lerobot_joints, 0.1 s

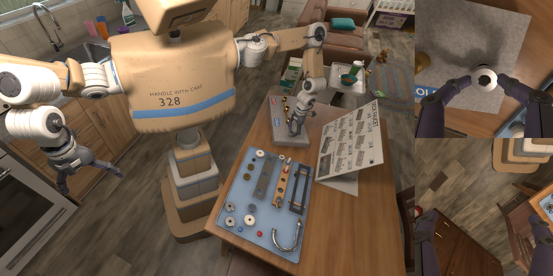R joints 150 49 -129 127 -77 35 69, 296 -336 1163, 0 0 -100, 0 100 0, 126, tips 0 -74 146, 0 74 147. L joints 72 100 -129 103 -33 -8 -105, 100 571 826, 0 0 -100, 97 -22 0, 33, tips 0 26 145, 0 -24 146. Torso joints 594. Base. Camera 663 -113 1663, -62 20 -76, 33 94 -2
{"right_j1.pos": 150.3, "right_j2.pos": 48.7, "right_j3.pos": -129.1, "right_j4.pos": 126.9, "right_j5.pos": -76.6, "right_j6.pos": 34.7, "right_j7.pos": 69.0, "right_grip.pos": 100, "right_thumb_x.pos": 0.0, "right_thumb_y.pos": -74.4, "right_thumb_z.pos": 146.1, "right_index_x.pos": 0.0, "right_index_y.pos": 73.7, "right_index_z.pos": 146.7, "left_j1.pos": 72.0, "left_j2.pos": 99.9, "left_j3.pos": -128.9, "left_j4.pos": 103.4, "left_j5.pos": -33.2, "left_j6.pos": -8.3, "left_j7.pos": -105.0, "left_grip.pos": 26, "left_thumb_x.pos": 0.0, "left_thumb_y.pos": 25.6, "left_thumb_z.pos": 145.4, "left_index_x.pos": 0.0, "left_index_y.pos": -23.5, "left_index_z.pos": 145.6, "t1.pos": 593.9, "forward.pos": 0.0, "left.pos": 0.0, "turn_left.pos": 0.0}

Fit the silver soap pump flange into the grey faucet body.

{"right_j1.pos": 150.2, "right_j2.pos": 48.7, "right_j3.pos": -129.2, "right_j4.pos": 126.9, "right_j5.pos": -76.5, "right_j6.pos": 34.6, "right_j7.pos": 69.1, "right_grip.pos": 100, "right_thumb_x.pos": 0.0, "right_thumb_y.pos": -74.4, "right_thumb_z.pos": 146.1, "right_index_x.pos": 0.0, "right_index_y.pos": 73.6, "right_index_z.pos": 146.8, "left_j1.pos": 70.1, "left_j2.pos": 98.7, "left_j3.pos": -128.8, "left_j4.pos": 102.3, "left_j5.pos": -31.2, "left_j6.pos": -7.7, "left_j7.pos": -104.7, "left_grip.pos": 14, "left_thumb_x.pos": 0.0, "left_thumb_y.pos": 7.6, "left_thumb_z.pos": 138.7, "left_index_x.pos": 0.0, "left_index_y.pos": 2.3, "left_index_z.pos": 135.7, "t1.pos": 594.7, "forward.pos": 0.0, "left.pos": 0.1, "turn_left.pos": 0.0}
